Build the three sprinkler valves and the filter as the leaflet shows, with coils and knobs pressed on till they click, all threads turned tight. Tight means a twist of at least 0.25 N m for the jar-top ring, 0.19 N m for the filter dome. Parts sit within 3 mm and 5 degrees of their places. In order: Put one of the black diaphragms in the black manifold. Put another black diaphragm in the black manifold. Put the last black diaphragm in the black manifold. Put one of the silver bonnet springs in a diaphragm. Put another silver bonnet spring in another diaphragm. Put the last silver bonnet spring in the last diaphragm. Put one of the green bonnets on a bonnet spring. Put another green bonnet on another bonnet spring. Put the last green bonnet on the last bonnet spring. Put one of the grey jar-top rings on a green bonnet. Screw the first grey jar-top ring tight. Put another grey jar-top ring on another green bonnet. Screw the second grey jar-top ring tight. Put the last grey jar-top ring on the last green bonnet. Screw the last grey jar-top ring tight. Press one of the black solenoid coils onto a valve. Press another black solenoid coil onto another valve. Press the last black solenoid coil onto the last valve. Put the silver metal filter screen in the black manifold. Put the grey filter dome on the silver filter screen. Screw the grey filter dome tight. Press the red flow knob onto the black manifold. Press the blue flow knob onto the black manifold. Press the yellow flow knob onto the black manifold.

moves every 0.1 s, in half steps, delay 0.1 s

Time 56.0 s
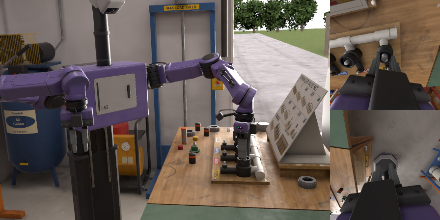C514 R429599519500600500401500483023e347552534 L566623558500600500451500413030e548551638

L506430587501490502500e524462593
L509438607501488502513e523466610
L511454623501486502500
L510466628501486502500
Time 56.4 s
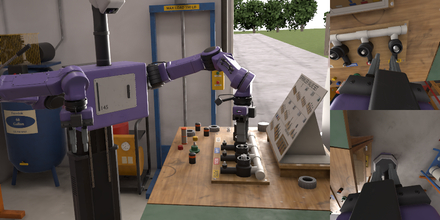C514 R429599519500600500401500483023e347551534 L567611571500600500456500410041e552544653

L509478632503486501500
L508486633503488501500e500516629
L508492635503488501500e494532629
L510496634503488501500e487548627
